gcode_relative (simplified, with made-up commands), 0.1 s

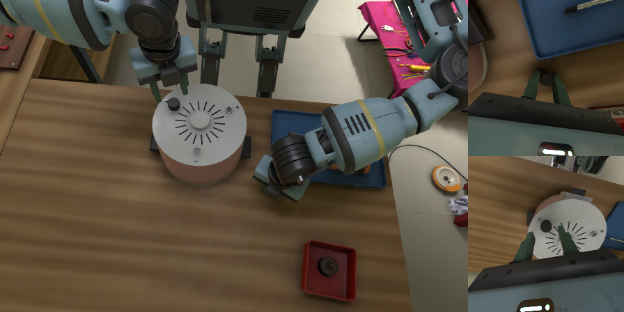R 347 -153 187, 0 1 -100, -43 90 1, 46. L 493 98 17, 0 0 -100, 46 89 0, 25. Base. Camera 718 -32 730, -40 4 -92, -7 100 7

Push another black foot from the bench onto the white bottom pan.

T1 G91 G1 X0.0 Y-3.5 Z0.5
T2 G91 G1 X0.3 Y0.0 Z4.0 A0.0 B0.0 C0.0 S0.1
